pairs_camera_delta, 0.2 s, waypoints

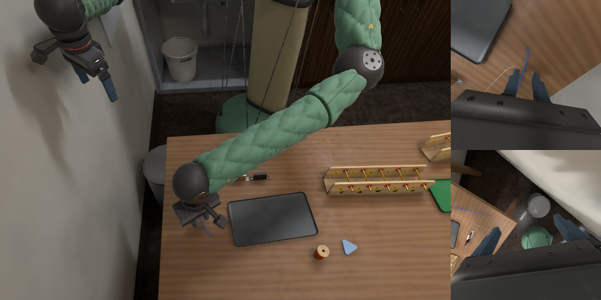R -339 -167 724, -1 59 81, -80 -49 35, 110. L -71 192 753, 0 58 81, -83 45 -32, 27. Camera 1557, 1 -59 -81

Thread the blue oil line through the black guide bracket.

R: position x=+0 y=-1 z=+0 rotation rx=-0.1 ry=+0.0 rz=+0.0 | L: position x=+1 y=+7 z=+10 rotation rx=-0.4 ry=+1.2 rz=+1.7
